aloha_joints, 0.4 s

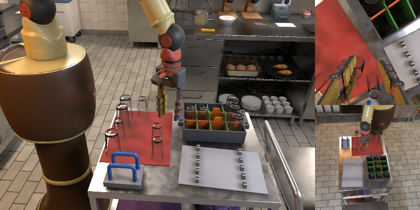R joints 27 20 38 89 0 33 -82, 523 -254 140, 1 0 -100, 81 -59 1, 45. Torso joints 415. Base. Camera 461 -1072 699, 2 84 -54, 100 -2 0
[0.478, 0.345, 0.655, 1.561, 0.002, 0.567, -1.425, 0.34, 0.415, 0.000, 0.000, 0.000]

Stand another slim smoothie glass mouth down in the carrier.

[0.521, 0.287, 0.688, 1.640, -0.009, 0.523, -1.458, 0.34, 0.415, 0.000, 0.000, 0.000]
